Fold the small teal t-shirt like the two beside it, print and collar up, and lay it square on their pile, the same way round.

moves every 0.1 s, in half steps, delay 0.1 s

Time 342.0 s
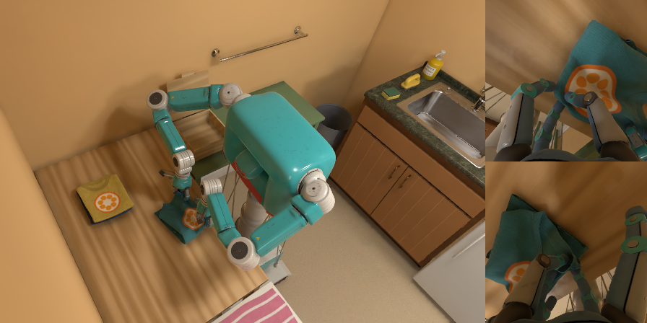C549 R484831476497600493580507560005t500496621i595500609m500514623r470500623e453763543 L511830445495600497412494453003t500506622i530500623m500490622r403500607e545775381

R494488494 L496490495
L498492499
hold
hold
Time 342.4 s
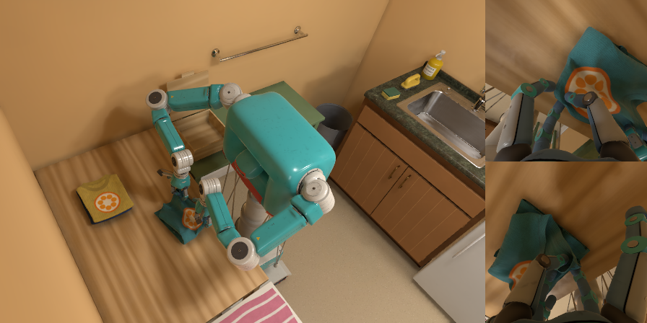C549 R482829474497600493580507560005t500496621i595500609m500514623r470500623e453762542 L510828444494600496412493452003t500506622i530500623m500490622r403500607e544774381

hold
hold
R502500504 L503500502
R504504505 L505504503
R508510507 L508510507501500498500
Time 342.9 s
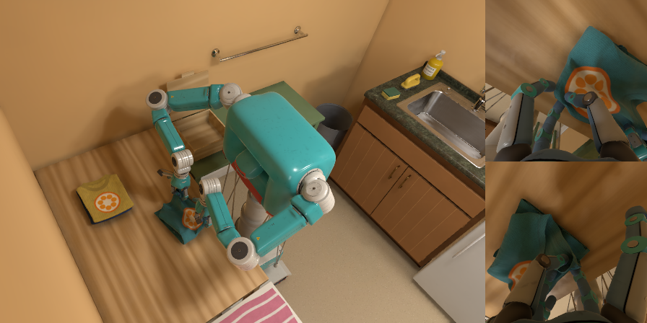C549 R483830475497600493580507560005t500496621i595500609m500514623r470500623e453763542 L510829445494600496412493452003t500506622i530500623m500490622r403500607e544774381

R511514509 L509514508501502498500
R512516511499500497500 L511516509501502498500
R510518510 L511518509501502498500
R508518509 L511518509501502498500
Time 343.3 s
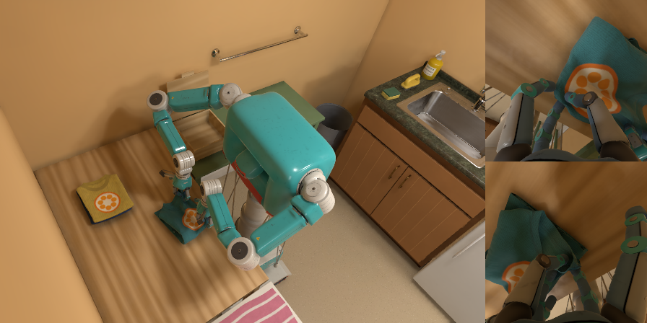C549 R485834477498600493580506560005t500496621i595500609m500514623r470500623e454765544 L512833447496600497412495453003t500506622i530500623m500490622r403500607e545777382

R509520508 L509518508501504498500
R509520508501500498500 L508520507502504497500
R508520507 L508520507
R507520504501500498500 L509520505501502498500
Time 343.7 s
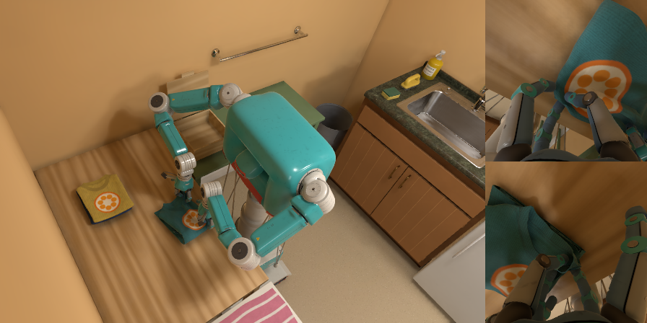C549 R487839478499600493580505560005t500496621i595500609m500514623r470500623e455769545 L514838448497600498411497455003t500506622i530500623m500490622r403500607e546779383

R507518504 L507518504501502498500
R505512503 L505512503
R502508501501500498500 L503506502
L502502501
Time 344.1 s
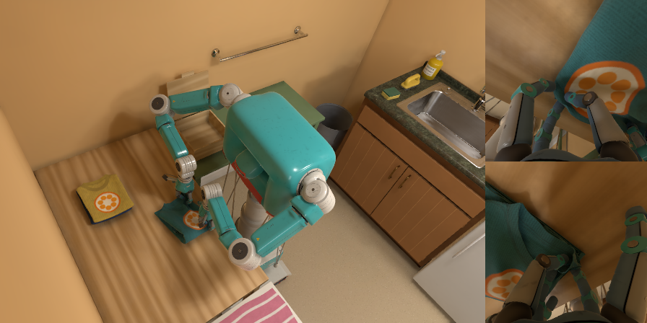C549 R488842479500600494580504560005t500496621i595500609m500514623r470500623e456771545 L515841449498600499410498456003t500506622i530500623m500490622r403500607e547781384

hold
R501498503
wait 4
Rt500502498m500493496
Rt500490499m500507499
Rt500490499
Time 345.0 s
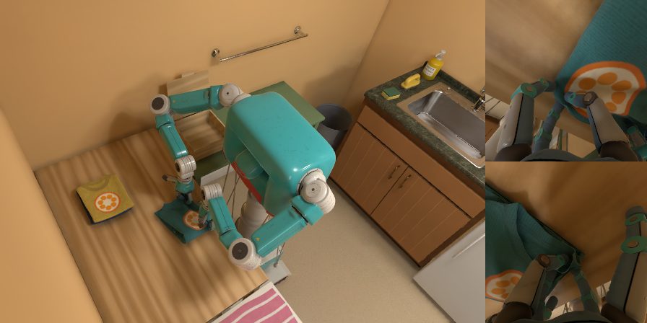C549 R488842479501600494580503560006t500495621i595500609m500514623r470500623e456771545 L515841449498600499410498456003t500506622i530500623m500490622r403500607e547781384

Rt500487501m500507500
Rt500483503m500510501
Rm500509501
hold
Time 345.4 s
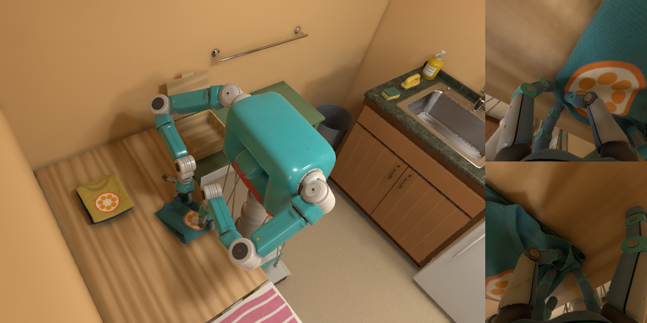C549 R487842479500600494580503560032t500477623i595500609m500523623r470500623e456771545 L515841449498600499410498456003t500506622i530500623m500490622r403500607e547781384

hold
hold
hold
hold
R502492501500502500500
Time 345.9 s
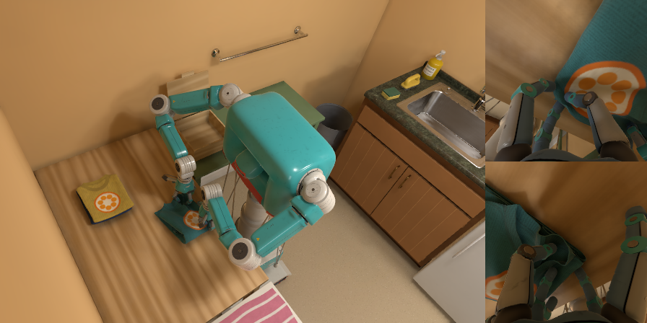C549 R487842479500600494580503560043t500472624i595500609m500528623r470500623e456771545 L515841449498600499410498456003t500506622i530500623m500490622r403500607e547781384

R500486500502502501500
R500480500504504500500
R501474498507506499500
R498472499507506499500e491482483
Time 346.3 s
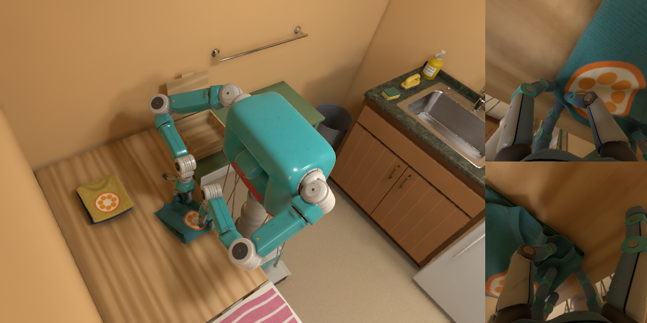C549 R487838479500600497582502558043t500472624i595500609m500528623r470500623e456769543 L515841449498600499410498456003t500506622i530500623m500490622r403500607e547781384

R497474498506506501500
R493476496504508500500
R492476493500508500500
R491482495500506500500
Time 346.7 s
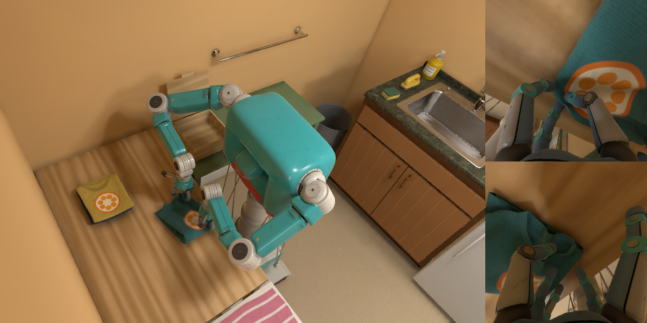C549 R486833478500600500585500553043t500472624i595500609m500528623r470500623e454766541 L515841449498600499410498456003t500506622i530500623m500490622r403500607e547781384

R495488497500504500500
R497492498
hold
hold
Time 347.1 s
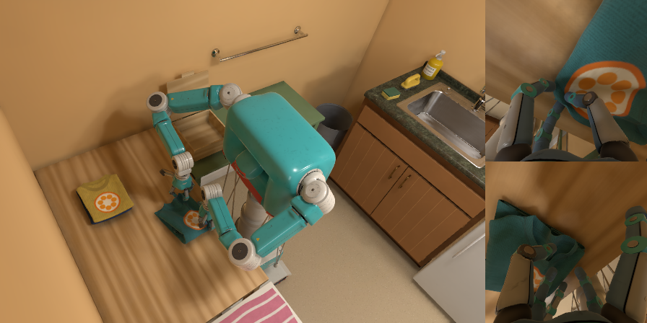C549 R485832477500600500586500552043t500472624i595500609m500528623r470500623e454765541 L515841449498600499410498456003t500506622i530500623m500490622r403500607e547781384

hold
Rt500497500m500503500r486500501
Rr484500502
Rr484500501
Rr484500500
Rr484500499
